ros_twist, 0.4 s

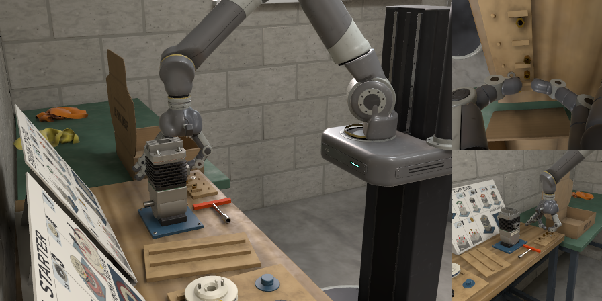R 549 -142 889, 0 0 -100, 99 -12 0, 13, tips 0 -19 157, 30 121 160, 0 17 160, -30 123 159. Base. Camera 898 1036 1364, -35 -88 -33, -92 38 -2

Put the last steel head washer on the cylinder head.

twist: {linear: {x: 0.000, y: -0.001, z: -0.040}, angular: {x: 0.00, y: 0.00, z: -0.01}}
gripper: {position: 0.012}
thumb: {thumb_x: 0.000, thumb_y: 0.000, thumb_z: 0.000}
index: {index_x: 0.000, index_y: 0.000, index_z: 0.000}
middle: {middle_x: 0.000, middle_y: 0.000, middle_z: 0.000}
ring: {ring_x: 0.000, ring_y: 0.000, ring_z: 0.000}
cmd_vel: {linear: {x: 0.000, y: 0.000}, angular: {z: 0.000}}
